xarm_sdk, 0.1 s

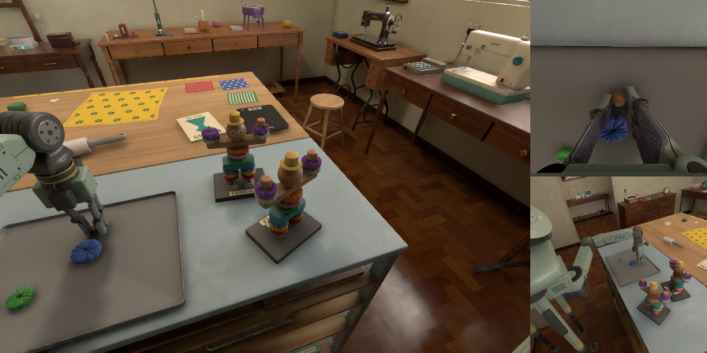R 748 130 878, 0 0 -100, -18 -98 0, 20. Base. Camera 231 -41 1338, 67 -37 -64, -48 -88 0
arm.set_servo_cartesian([748.3, 129.7, 877.6, 180.0, 0.1, -10.2])
arm.set_gripper_position(140)
base.move(0.0, 0.0, 0.0)

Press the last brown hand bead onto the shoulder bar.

arm.set_servo_cartesian([748.3, 129.7, 879.6, 180.1, 0.1, -10.2])
arm.set_gripper_position(81)
